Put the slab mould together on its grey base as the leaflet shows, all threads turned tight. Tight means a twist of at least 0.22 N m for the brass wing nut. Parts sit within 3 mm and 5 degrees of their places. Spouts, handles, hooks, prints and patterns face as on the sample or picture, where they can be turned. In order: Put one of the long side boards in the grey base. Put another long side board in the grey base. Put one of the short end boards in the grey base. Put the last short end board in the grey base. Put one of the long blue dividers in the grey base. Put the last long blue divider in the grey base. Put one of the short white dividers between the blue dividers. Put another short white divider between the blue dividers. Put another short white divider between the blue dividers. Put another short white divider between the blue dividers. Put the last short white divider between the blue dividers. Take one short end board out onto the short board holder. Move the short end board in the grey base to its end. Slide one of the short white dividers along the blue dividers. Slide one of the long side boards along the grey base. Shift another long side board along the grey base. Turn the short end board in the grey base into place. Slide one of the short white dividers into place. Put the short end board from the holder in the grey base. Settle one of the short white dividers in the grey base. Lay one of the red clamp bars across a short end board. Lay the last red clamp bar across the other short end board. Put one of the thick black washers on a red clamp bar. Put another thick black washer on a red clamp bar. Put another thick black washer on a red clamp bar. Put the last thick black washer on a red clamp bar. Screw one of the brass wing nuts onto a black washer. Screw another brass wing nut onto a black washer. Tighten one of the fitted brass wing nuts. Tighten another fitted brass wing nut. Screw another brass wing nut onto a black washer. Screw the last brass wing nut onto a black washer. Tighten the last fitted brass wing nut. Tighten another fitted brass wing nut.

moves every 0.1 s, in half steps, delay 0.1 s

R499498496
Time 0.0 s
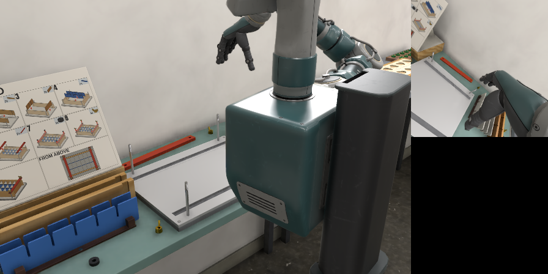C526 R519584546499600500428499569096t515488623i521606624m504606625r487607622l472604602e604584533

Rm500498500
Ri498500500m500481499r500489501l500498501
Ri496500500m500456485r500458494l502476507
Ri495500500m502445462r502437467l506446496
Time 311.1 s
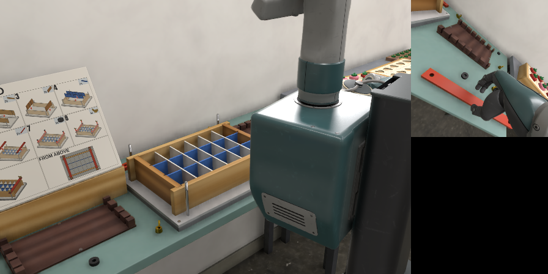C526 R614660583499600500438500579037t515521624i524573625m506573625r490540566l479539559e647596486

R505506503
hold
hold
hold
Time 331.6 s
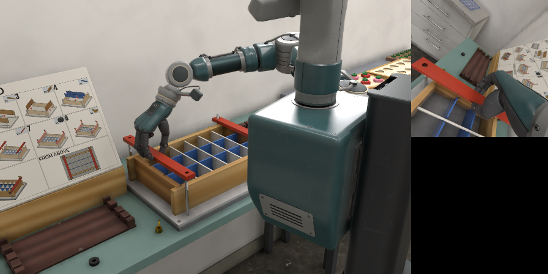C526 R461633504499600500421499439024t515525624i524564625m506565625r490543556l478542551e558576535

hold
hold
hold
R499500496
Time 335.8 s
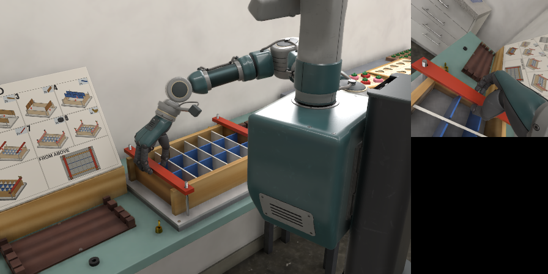C526 R460644504500600501421501439033t515521624i524568625m506569625r490543556l478542551e556579535

Rt500501500r500498507l501498506
Rr500500504l501499503
Ri500501500r500500503l500500503
R501498496r500500502l500500502
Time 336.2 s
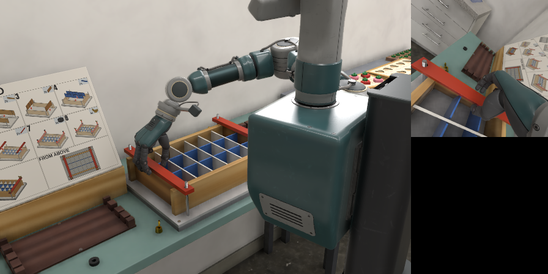C526 R460644504500600501421501439036t515521624i524572625m506572625r490541562l478540556e556579535

R501496496r500500502
R499494498r500500502
R499486498r500500502l500500501
R501478497r500499501
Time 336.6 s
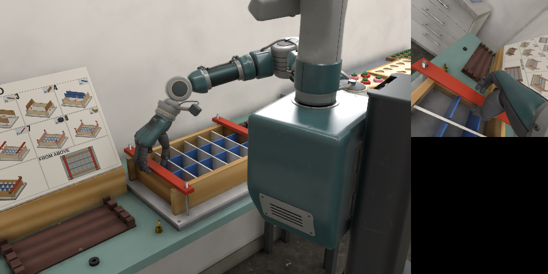C526 R460643504500600501420501439036t515521624i524572625m506572625r490541565l478540558e556579535

R501474496r500499501
R499474496l501499501
R499478496
R501486497
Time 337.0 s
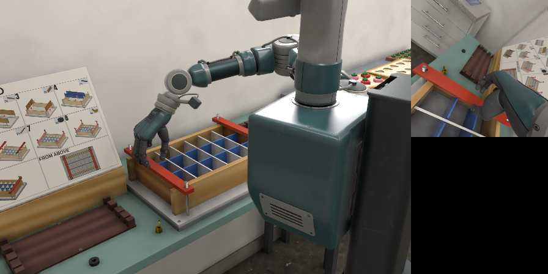C526 R460637504500600502420501439036t515521624i524572625m506572625r490540566l478539559e557577535

R501494497
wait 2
Rt500499500i500502500
Rt500492501i499510502m499492496
Rt500480502i496522502m499476477
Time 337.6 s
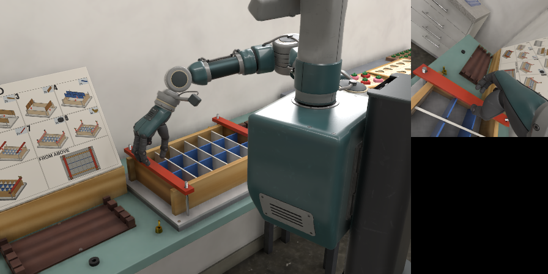C526 R460636504500600501420501439037t515521624i524574625m506572625r490540566l479539560e557577535

Rt500472499i495527499m499474462
Rt500475497i495522496m498484462
Rm500494476
Ri495505498m501498487
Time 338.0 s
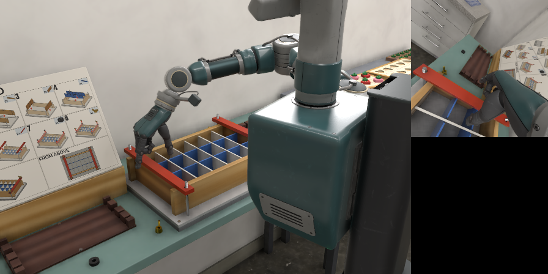C526 R460636504500600501421501439067t515492624i519603625m505545584r490540566l479539560e557577535

Rm501499493
Ri498500500
hold
hold
R497502490t500511502i500495502
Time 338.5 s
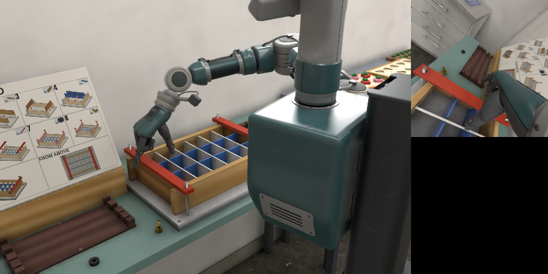C526 R460636504500600501421501439072t515488623i515606624m506544575r490540566l479539560e557577535

R491506480t500516501i500489502
R485512465t500515498i500489501
R478518450t500511493i500488498e467502494
R469528434501498502500t500510486i500489491e450498488
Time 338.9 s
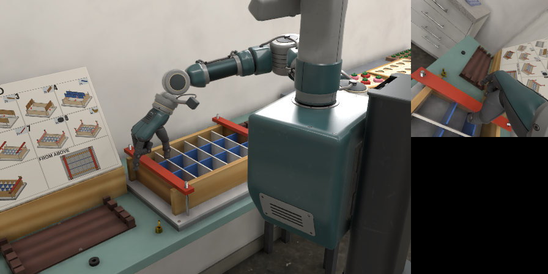C526 R458638500500600501420501439052t515503624i515595626m506544575r490540566l479539560e554577535

R463532424t501510485i500487484
R461534416t501510489i501489485
R460536412i502490491
R458536413t500503498i501492497e425506469
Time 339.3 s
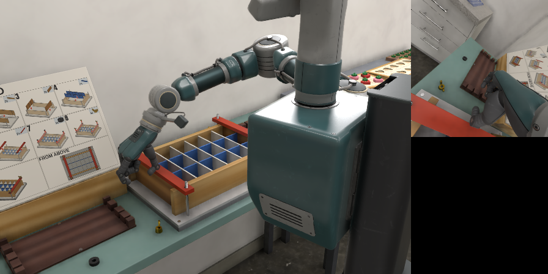C526 R450645485499600502421500439031t516516608i515578611m506544575r490540566l479539560e541577531

R458536415498498501500t501505499i501497499e426506465
R458536415i500498500
R460536412i500499500
R460536412t500498500i500499500
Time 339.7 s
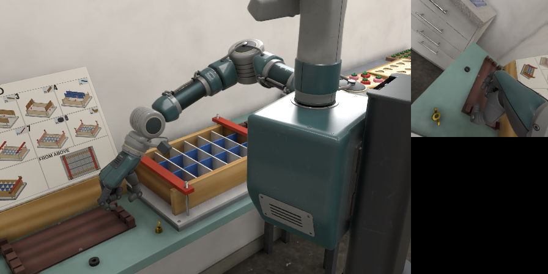C526 R441653466500600501422500438021t517522606i517572607m506544575r490540566l479539560e525578523

R458536415t500504499i501493498m500500498r500500499l500500499e430518444
R463536422t500501500i500499500m500500499r499500500l500501500e436520445
R468534432t500504499i501496499r500500499e450526453
R477530448t500499501i500503501m500500501r500500501l500500501e463522463
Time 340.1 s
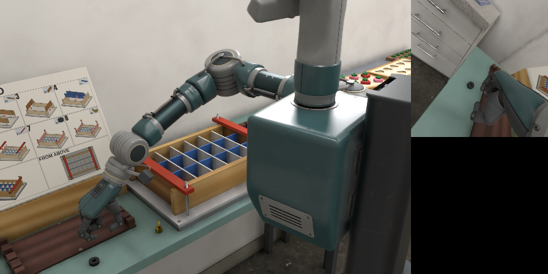C526 R432661448500600500422500438016t517524606i517567607m506544573r490540566l479539559e510582512

R485526465499498503500e477522474
R492514482i499503501
R498510492
R501506496
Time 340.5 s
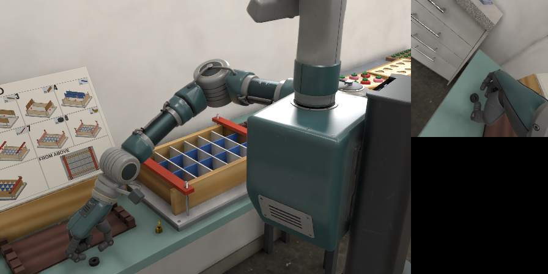C526 R428666440499600500422499437018t517524606i517570608m506544574r490540567l478539560e504586505

hold
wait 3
R502500499
R503500501
hold
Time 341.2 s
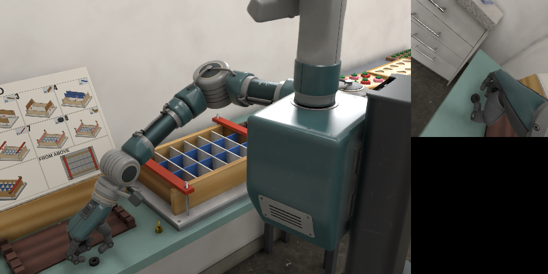C526 R428667440499600500422499437019t517524606i517570608m506544574r490540567l478539560e504587505

hold
hold
R501504497
R499508498
R500514500502502499500
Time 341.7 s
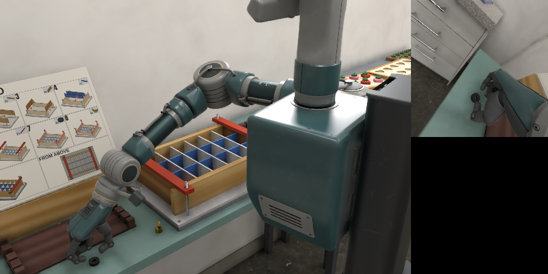C526 R428668440499600500422499437019t517524606i517570608m506544574r490540567l478539560e504587505

R502518499
R502518499
R502514499
R502510499
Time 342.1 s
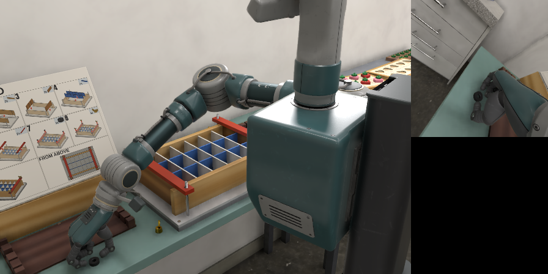C526 R428671440499600500422500438019t517524606i517570608m506544574r490540567l478539560e504589505

hold
hold
Rt500503500i500498500
R502504499t501505500i501495500
hold
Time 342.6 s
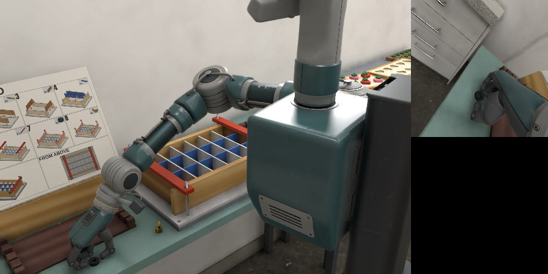C526 R428672441499600500422499438018t517524607i517570607m506544574r490540567l478539560e504590505

Ri500496501
Ri500496501
Rt500502500i500496501
Rt500502500i501495500
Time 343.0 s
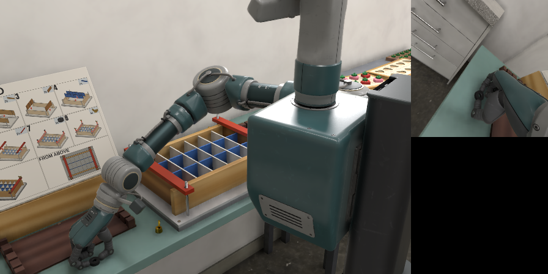C526 R428672441499600500422499438011t518528606i518565607m506544574r490540567l478539560e504590505

Rt499500499i500499499r500500499l500500499
Rt500502498i500498498m500500497r500500497l501500497
Ri500498499
Rt500503499i500496499m500500497r500500497
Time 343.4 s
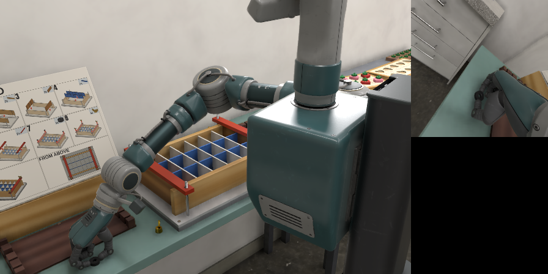C526 R428672441499600500422499438010t517528606i518563607m506544574r490540565l479539559e504590505

Rm500500497r500500497l501500497
Rm500500497r500500497
Rm500500497r500500497
Rm500500497r500500497l500501498
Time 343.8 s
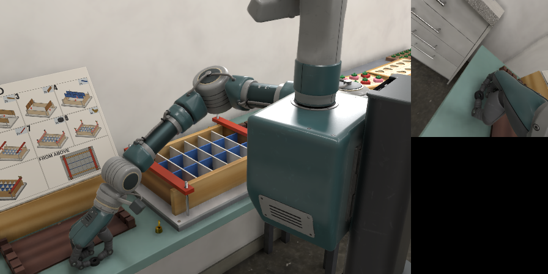C526 R428672441499600500422499438009t518530606i518564607m506544569r490540561l479539555e504590505

hold
Rt500502499m500500497r500501498
Rm500501498l500501499
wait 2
R501500497r499501499
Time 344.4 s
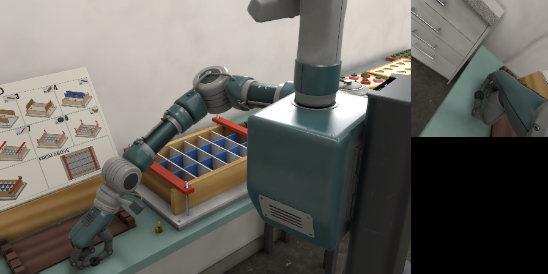C526 R428672441499600500422499438009t518530606i518564607m506544565r490541558l479541553e504590505

R502496499
R509486503
R518474509
R533462517
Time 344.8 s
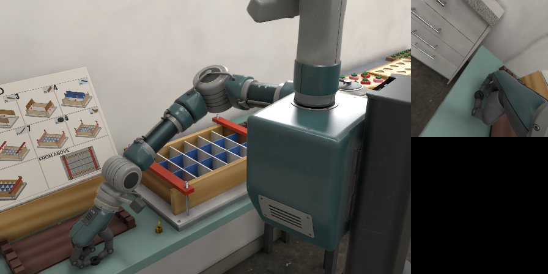C526 R429671441499600500422500438009t518530606i518564607m506545565r490541558l478541552e504589506

R545454523499500498500
R561450533e548450546
R571448540
R575448545
